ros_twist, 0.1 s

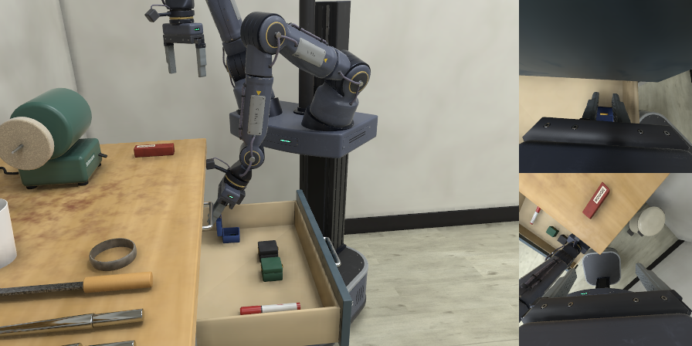R 438 -80 477, 0 0 -100, 0 -100 0, 110. L 480 18 75, 37 -40 -84, -73 -68 0, 24. Camera 1185 796 647, -70 -59 -39, -63 77 -3

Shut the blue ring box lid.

right_twist: {linear: {x: 0.000, y: 0.000, z: 0.000}, angular: {x: 0.00, y: 0.00, z: 0.00}}
right_gripper: {position: 0.110}
left_twist: {linear: {x: -0.024, y: 0.027, z: 0.013}, angular: {x: 0.00, y: 0.00, z: 0.00}}
left_gripper: {position: 0.024}
